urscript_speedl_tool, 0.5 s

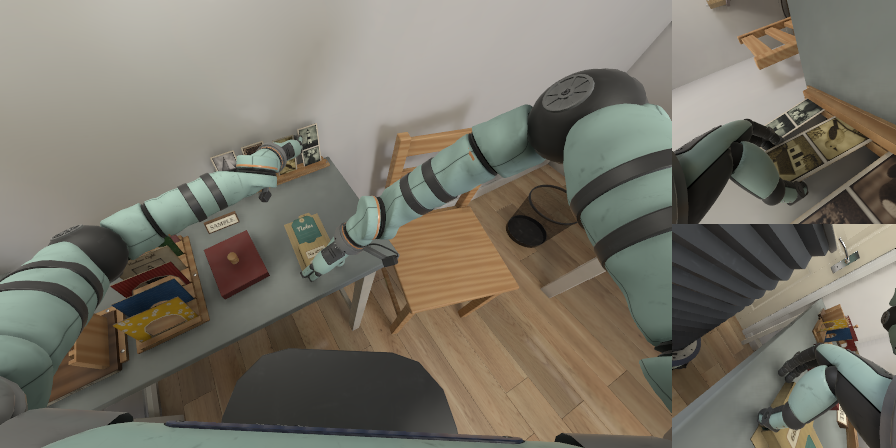R -29 568 249, -14 97 22, -85 0 -53, 46, tips 13 10 105, 17 68 106, 4 69 105. L -140 473 555, -42 43 80, -89 0 -46, 38, tips 12 -14 104, 18 -68 105, 4 -62 105. Base. Head 2 52. Camera 583, 0 84 55, 100 0 0

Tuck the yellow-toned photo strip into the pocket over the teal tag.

speedl(in_tool([0.000, 0.000, 0.000, 0.00, 0.00, 0.00]), a=5) # right
rq_move(110) # right
set_thumb([0.000, 0.000, 0.000]) # right
set_index([0.000, 0.000, 0.000]) # right
set_middle([0.000, 0.000, 0.000]) # right
speedl(in_tool([-0.055, 0.010, -0.072, 0.03, 0.22, -0.01]), a=5) # left
rq_move(145) # left
set_thumb([0.000, 0.000, 0.000]) # left
set_index([0.000, 0.000, 0.000]) # left
set_middle([0.000, 0.000, 0.000]) # left
set_base([0.000, 0.000, 0.000])
set_head([0.00, 0.00])
